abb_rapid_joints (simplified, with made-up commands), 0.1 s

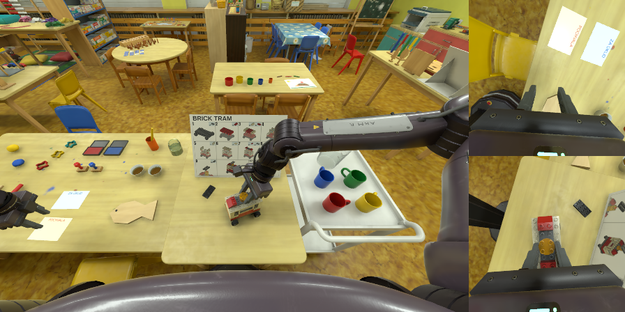R joints 102 37 -115 116 -52 12 -121, 383 -41 140, -12 33 -94, 94 34 0, 30. L joints 88 77 -124 45 -61 22 -12, 338 730 57, -1 5 -100, 97 23 0, 44. Torso joints 702. Base. Head -1 50. Camera 131 2 668, 64 -1 -77, -1 -100 0
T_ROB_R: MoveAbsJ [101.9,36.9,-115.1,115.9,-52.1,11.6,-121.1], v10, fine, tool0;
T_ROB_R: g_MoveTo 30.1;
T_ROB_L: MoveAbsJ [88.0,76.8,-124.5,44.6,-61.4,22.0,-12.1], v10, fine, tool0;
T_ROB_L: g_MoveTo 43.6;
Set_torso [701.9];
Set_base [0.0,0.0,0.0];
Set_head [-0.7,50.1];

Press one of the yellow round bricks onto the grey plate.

T_ROB_R: MoveAbsJ [101.8,36.6,-115.2,115.9,-52.2,11.3,-120.8], v20, fine, tool0;
T_ROB_R: g_MoveTo 0.0;
T_ROB_L: MoveAbsJ [88.0,76.8,-124.5,44.6,-61.4,21.9,-12.1], v10, fine, tool0;
Set_base [-0.1,0.0,0.0];
